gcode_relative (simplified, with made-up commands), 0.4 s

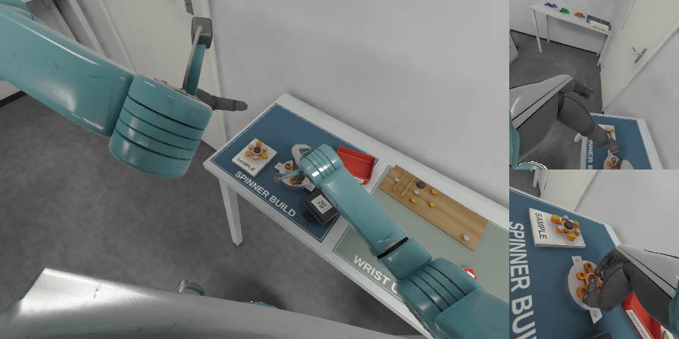R 519 -36 19, 2 1 -100, 99 15 2, 9, tips 17 30 104, 18 64 105, 6 43 74. L 417 143 337, 72 -36 -59, -23 -93 29, 96, tips 15 12 123, 21 -106 124, 4 -106 125. Base. Camera 110 12 627, 55 10 -83, 18 -98 0

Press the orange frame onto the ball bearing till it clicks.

T1 G91 G1 X-0.2 Y0.1 Z-2.5 A0.0 B0.0 C0.0 S4.7
T1 M100 (thumb) -0.1 4.0 -2.0
T1 M100 (index) 0.4 -3.9 -2.7
T1 M100 (middle) 0.0 -0.4 -2.3
